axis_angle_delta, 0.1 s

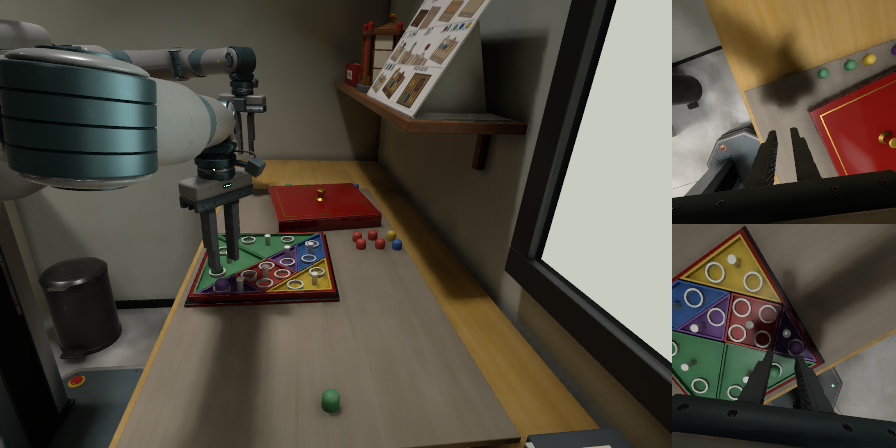R 472 -134 883, -1 0 -100, -64 -77 0, 36. L 468 404 970, 0 0 -100, 98 -17 0, 22. Base. Camera 598 -800 1247, 12 91 -40, 99 -12 4

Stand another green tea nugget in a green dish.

right position: 4.2 -7.0 0.1
left position: 0.0 0.0 0.0; rotation: 0.99 0.16 -0.04 0.1
base: 0.0 0.0 0.0
